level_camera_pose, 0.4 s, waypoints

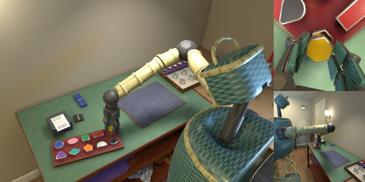R -96 1089 954, 0 100 -1, -78 1 63, 47. Camera 1156, 3 65 76, 100 -4 0
R476772489500600499422501563047

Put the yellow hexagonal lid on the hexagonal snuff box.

R474774487500600499422501563039
